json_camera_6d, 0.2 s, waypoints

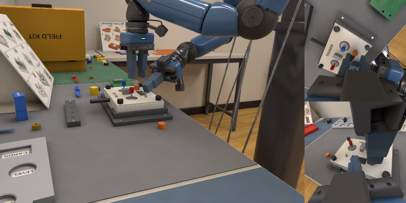R -14 -44 720, -60 57 -56, -76 -22 61, 0. L -47 -84 737, -3 95 30, 74 -18 65, 28. Base. Camera 238, 3 -95 -30
{"right": {"position": [-0.014, -0.044, 0.720], "rotation": [-0.228, -0.792, -0.566, -0.763, -0.216, 0.609], "gripper": 0.000}, "left": {"position": [-0.047, -0.084, 0.737], "rotation": [-0.669, -0.239, 0.704, 0.743, -0.180, 0.645], "gripper": 0.028}, "base": [0.000, 0.000, 0.000]}

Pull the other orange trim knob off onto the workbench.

{"right": {"position": [-0.014, -0.038, 0.723], "rotation": [-0.239, -0.781, -0.576, -0.766, -0.214, 0.607], "gripper": 0.000}, "left": {"position": [-0.048, -0.075, 0.741], "rotation": [-0.672, -0.243, 0.700, 0.740, -0.184, 0.647], "gripper": 0.028}, "base": [0.000, 0.000, 0.000]}
